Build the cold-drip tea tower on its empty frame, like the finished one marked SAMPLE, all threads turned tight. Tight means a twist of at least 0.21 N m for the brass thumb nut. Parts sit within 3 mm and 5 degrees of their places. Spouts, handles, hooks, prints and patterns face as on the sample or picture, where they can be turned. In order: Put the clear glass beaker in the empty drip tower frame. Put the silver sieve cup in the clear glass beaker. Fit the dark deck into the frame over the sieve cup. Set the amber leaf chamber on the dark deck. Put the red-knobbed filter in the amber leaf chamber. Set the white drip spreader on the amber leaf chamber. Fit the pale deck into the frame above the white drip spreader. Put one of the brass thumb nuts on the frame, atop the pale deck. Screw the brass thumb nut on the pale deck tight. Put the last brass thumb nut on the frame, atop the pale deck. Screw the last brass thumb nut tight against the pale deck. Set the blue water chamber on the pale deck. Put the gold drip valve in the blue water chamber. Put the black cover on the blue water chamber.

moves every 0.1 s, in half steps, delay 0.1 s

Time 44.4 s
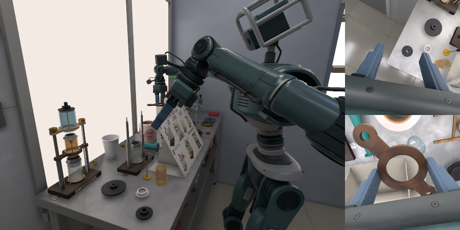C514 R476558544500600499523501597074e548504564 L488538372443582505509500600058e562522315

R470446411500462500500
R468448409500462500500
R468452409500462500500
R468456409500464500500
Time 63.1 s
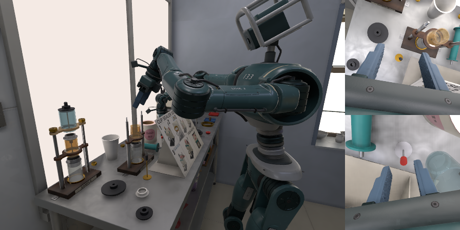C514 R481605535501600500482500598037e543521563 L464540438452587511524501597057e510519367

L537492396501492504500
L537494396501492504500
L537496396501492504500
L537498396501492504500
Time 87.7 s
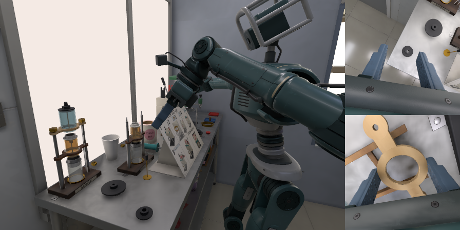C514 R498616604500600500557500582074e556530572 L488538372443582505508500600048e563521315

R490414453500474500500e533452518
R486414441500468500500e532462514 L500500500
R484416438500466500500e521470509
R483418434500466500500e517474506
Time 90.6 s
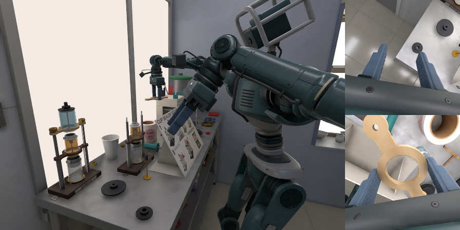C514 R471548525500600499451501587074e534499559 L502538358443582496493500600048e589521313

B496493577
B496492578
B496492576
B497493571
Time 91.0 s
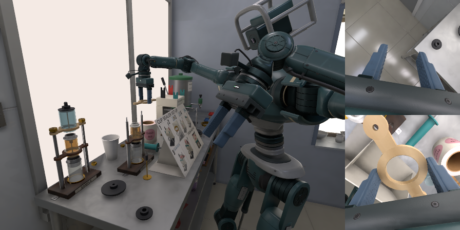C514 R458548497500600500433501574074e512499544 L526538341445582483471500596048e621521317

B497494565
B497495556
B498495546
B499497533
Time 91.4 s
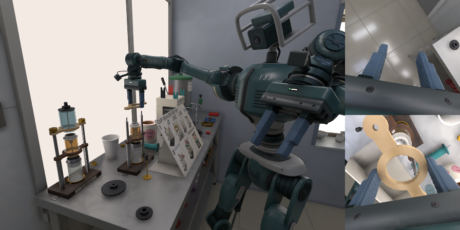C514 R452549475500600500422501562074e501499532 L545538332448582474455500589048e639521322

B499498519
hold
hold
hold
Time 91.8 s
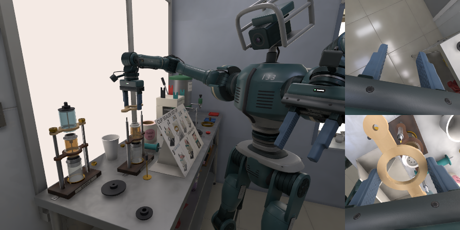C514 R451548466500600500418500557074e496499526 L553538330450582471449500586048e648521326

hold
hold
hold
hold
R499494502
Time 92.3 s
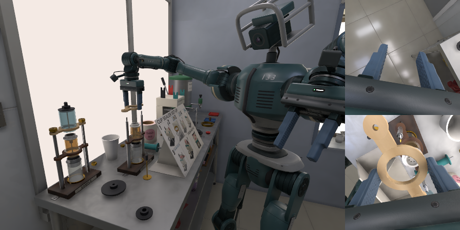C514 R451548467500600499418501557074e496499527 L553538330450582471450500586048e648521326

R501488503
R501498503
R501510503
R499512502
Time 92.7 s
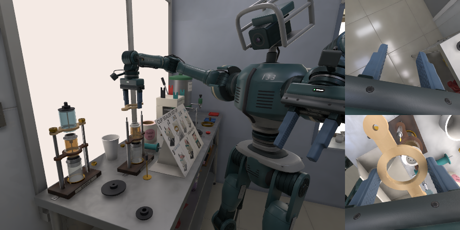C514 R452547467500600499418501557074e496499527 L553538330450582471450500586048e648521326

hold
hold
hold
R499502511
R500506522
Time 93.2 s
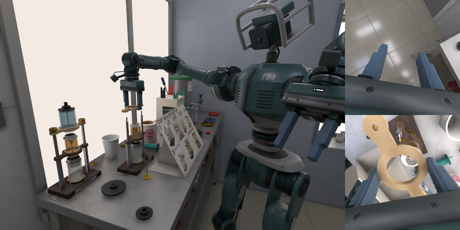C514 R451549467500600499418501557074e496500527 L553538330450582471450500586048e648521326

R500514531
R499520533500502500500
R498526526
R498526517
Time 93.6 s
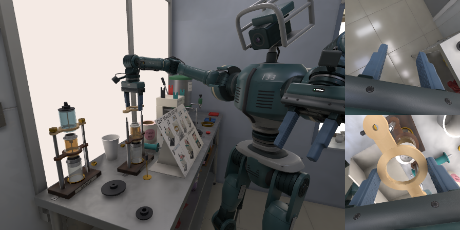C514 R451551473500600499418501557074e497502532 L553538330450582471450500586048e648521326

R501520507
R501512503
R500506500
hold
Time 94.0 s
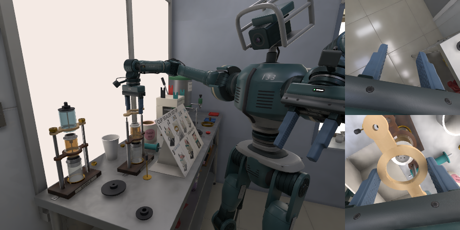C514 R451556475500600499418501558074e498504534 L553538330450582471450500586048e648521326

hold
hold
R500502500
R500506500500498500500
R500510500
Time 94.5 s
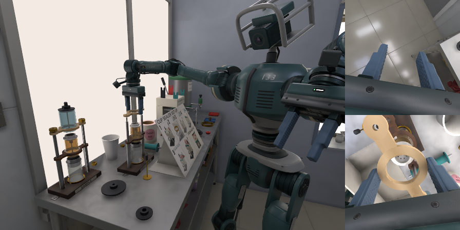C514 R451557475500600499418500557074e498504534 L553538330450582471450500586048e648521326

R500512500
R500516500
R500518500
R500520500
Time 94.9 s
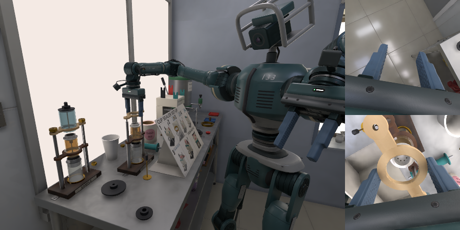C514 R451559475500600500418500557074e497505534 L553538330450582471450500586048e648521326

R500518500
R500514500
R500508500
hold
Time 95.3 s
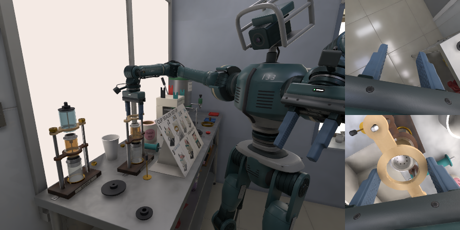C514 R451563475500600500418500557074e497506534 L553538330450582471450500586048e648521326

hold
R500500500500500500510
hold
hold
R500496500
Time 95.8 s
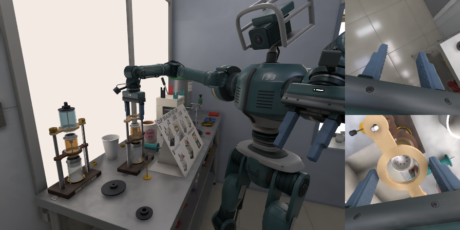C514 R451563475500600500418500557084e497506534 L553538330450582471450500586048e648521326

R500486500
R499474502
R494458512499506502500
R484450526498512504500
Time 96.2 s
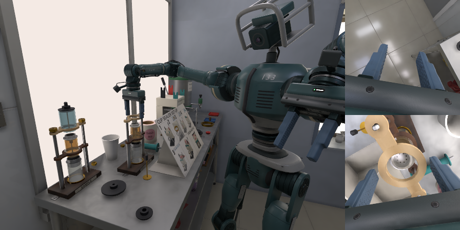C514 R451559476500600499418500557084e498505534 L553538330450582471450500586048e648521326

R473460543497520505500e513488518
R465476554498528508500
R462492561497534510500
R461502563496536512500
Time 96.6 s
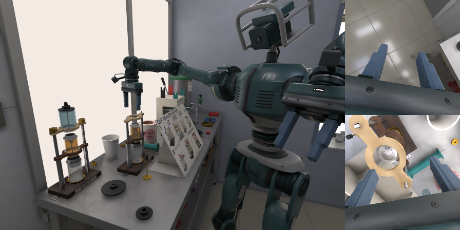C514 R445552485495600498429498570084e501504539 L553538330450582471450500586048e648521326

R461508563496536512500
R459512562496536512500
R462516561496536512500
R462520561496536512500
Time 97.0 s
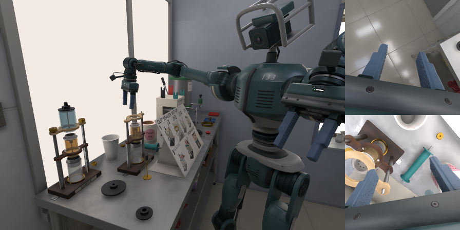C514 R438553497488599497447496585084e503507544 L553538330450582471450500586048e648521326

R462524559496536512500
R462526559494536511500
R462528559494536511500
R463530558496536512467
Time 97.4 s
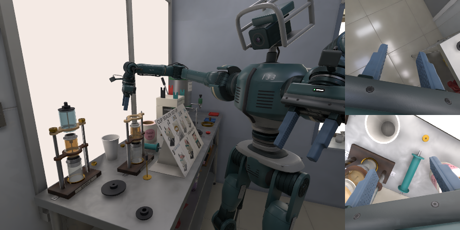C514 R430558509479598499472495596084e506510548 L553538330450582471450500586048e648521326

R466536557496536512500e510510512
R467540555496536512500e507508508
R469542551496536512500e503506504
R472550546496534512500e501512503
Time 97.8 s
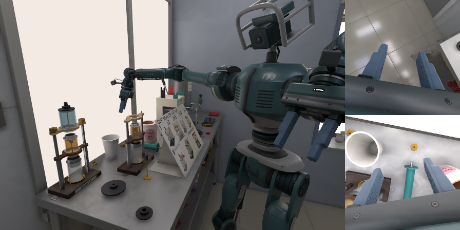C514 R422567523471596503502498600057e507513550 L553538330450582471450500586048e648521326

R475564539497528510500
R482582531497520505500
R490596515498510504500
R497606505
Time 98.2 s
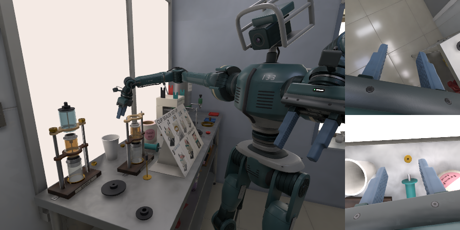C514 R417579530467594506519500598051e506516549 L553538330450582471450500586048e647521326

R500608500
R503608499
R503602499
R503592499
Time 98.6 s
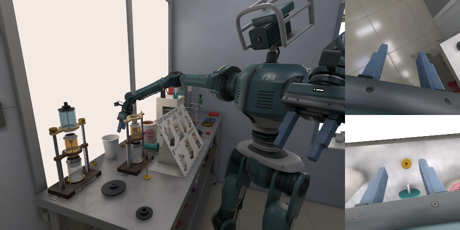C514 R417604531466594507521500598051e501523544 L553538330450582471450500586048e647521326

R501568498
R501542498
R500518500
hold
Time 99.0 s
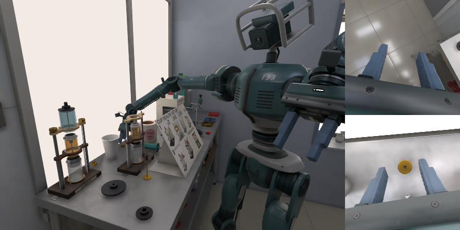C514 R417616531466594507521500598051e499527540 L553538330450582471450500586048e647521326

hold
R499508502
R499518502
R499528502
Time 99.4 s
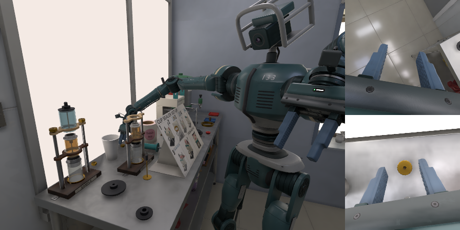C514 R417618531466594507521500598051e499528540 L553538330450582471450500586048e647521326

R499530502
R500526500
R500516500
R500508500
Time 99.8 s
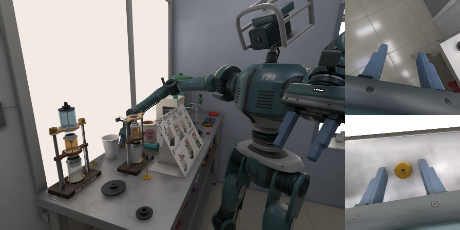C514 R417624531466594507521500598051e498532537 L553538330450582471450500586048e647521326

hold
hold
R500500500498500499471
hold
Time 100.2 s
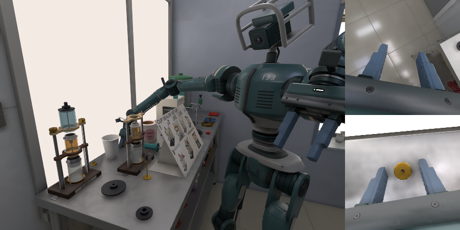C514 R417624531466594507521501598049e498532537 L553538330450582471450500586048e647521326

R500500500
hold
hold
hold
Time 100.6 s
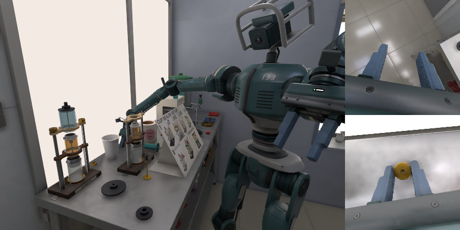C514 R417624531466594506521501598027e498532537 L553538330450582471450500586048e647521326

hold
R500500500500500500494
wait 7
R500486500
R500470500
R500448500
R500428500
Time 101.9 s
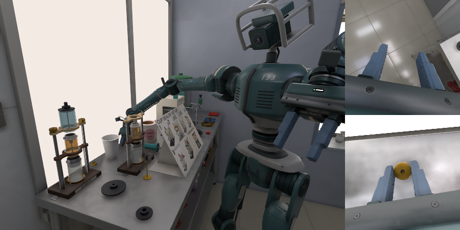C514 R417620531466594506521501598027e499529540 L553538330450582471450500586048e647521326

R499408497502500501500
R502398492502498501500
R509398478500496500500
R518402462500494500500
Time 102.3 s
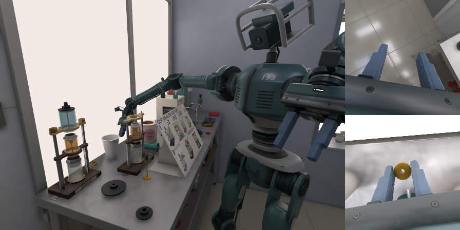C514 R417601530466594507520500598027e504521547 L553538330450582471450500586048e647521326

R525408448501490498500
R529414440501488498500
R530420434500486500500
R531424431500486500500
